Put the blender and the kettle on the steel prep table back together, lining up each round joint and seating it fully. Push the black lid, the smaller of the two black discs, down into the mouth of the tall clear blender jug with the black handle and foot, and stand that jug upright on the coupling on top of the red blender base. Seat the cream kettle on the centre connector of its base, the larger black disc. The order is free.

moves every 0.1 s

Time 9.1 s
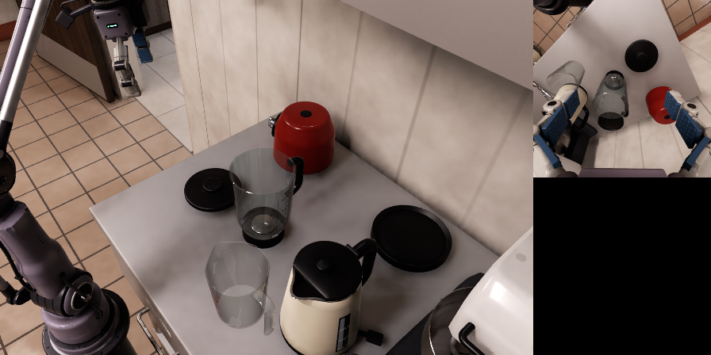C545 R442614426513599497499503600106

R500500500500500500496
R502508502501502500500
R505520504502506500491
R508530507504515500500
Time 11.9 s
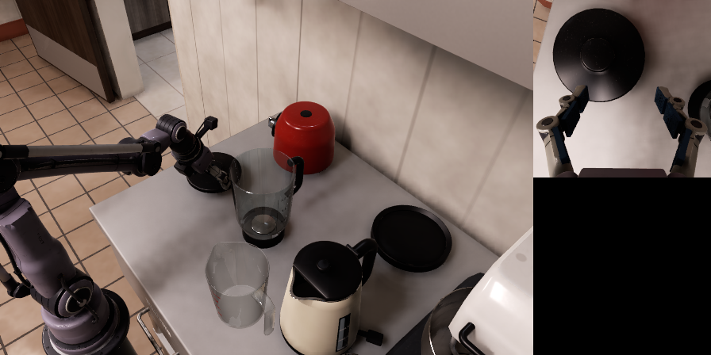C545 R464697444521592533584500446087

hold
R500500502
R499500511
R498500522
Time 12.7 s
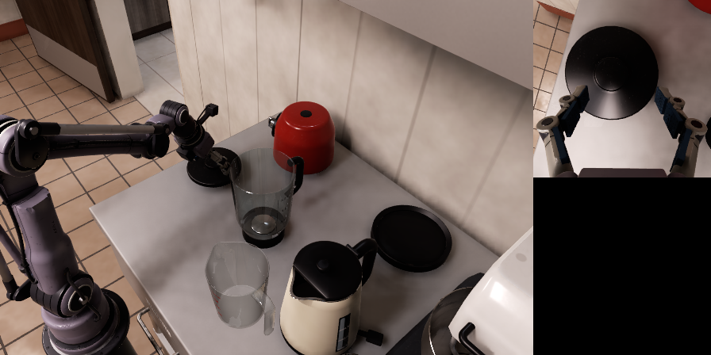C545 R463699459521592532584500446087

R501511508
R501508503
R501504500
hold
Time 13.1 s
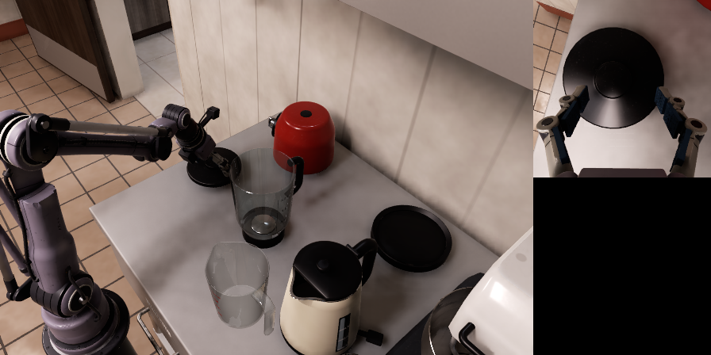C545 R464702460521592533584500446087

hold
R500500500500500500460
R500500500500500500460
R500500500500500500460
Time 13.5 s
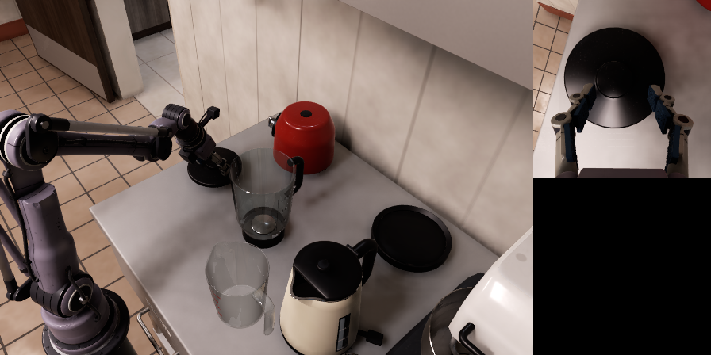C545 R464702461521592533584500446060

R500500500500500500461
hold
hold
R500504500
hold
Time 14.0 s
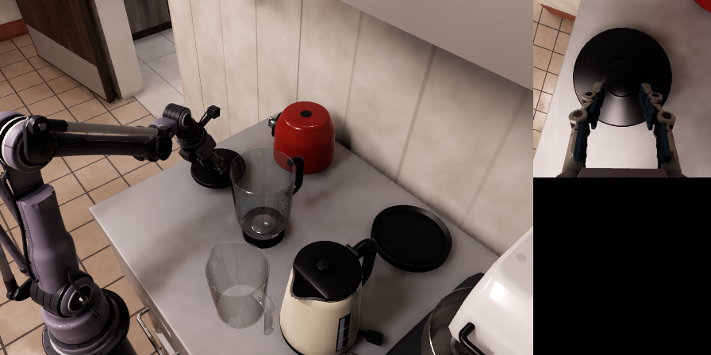C545 R464701460520592534584501446047

hold
R500502500498500499537
R500501500
hold
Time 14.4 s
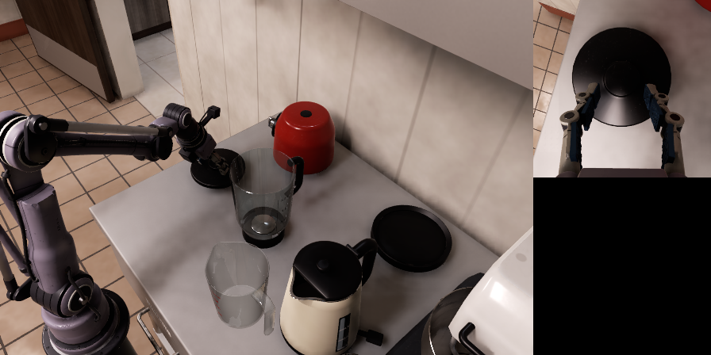C545 R464702460521592533584501446071

hold
hold
hold
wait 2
R502500504
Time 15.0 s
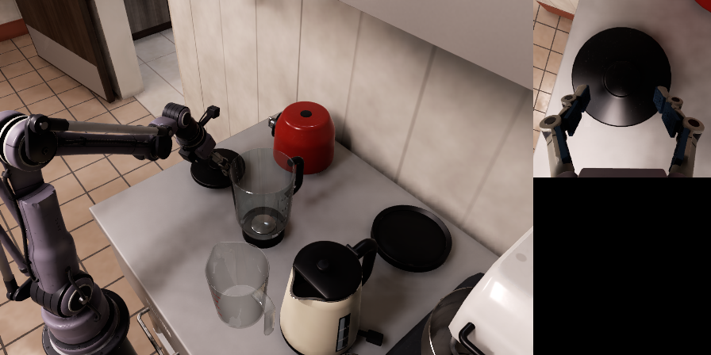C545 R464702460521592533584500446084

R504501507
R505502508
R505502508
R504501506
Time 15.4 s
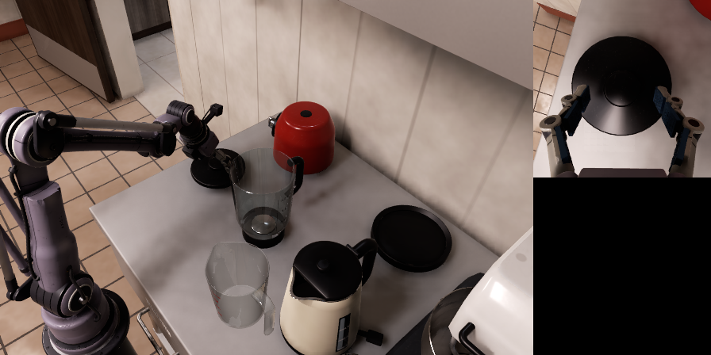C545 R465702464521592533584500446084

R502500503
R501500501
R500500500500500500460
R500500500500500500460
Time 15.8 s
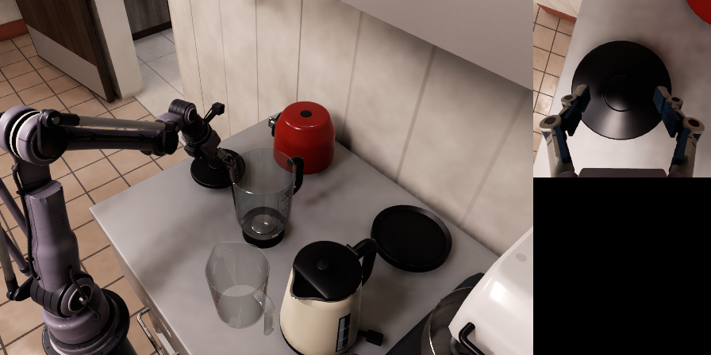C545 R466702465521592533584500446083

R500500500500500500460
R500500500500500500464
hold
hold
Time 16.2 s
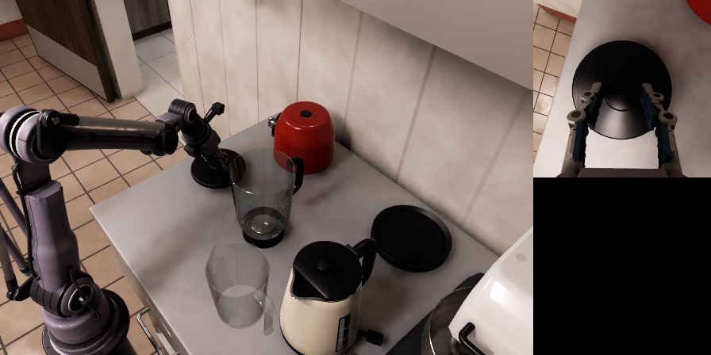C545 R466702465521592533584500446049

hold
hold
R500486500
R500474500
R500473500
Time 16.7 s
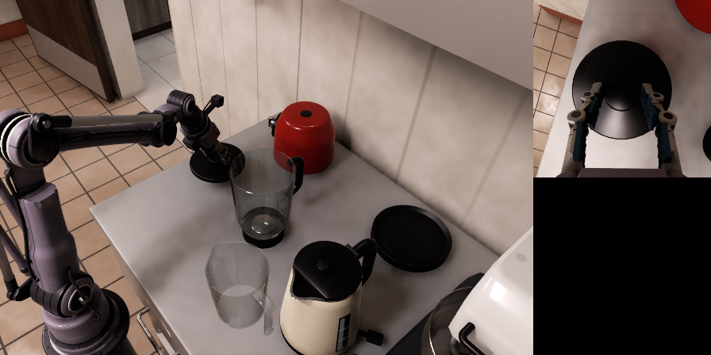C545 R466695464521592532584500446049

R500479500
R500488500
hold
hold
hold
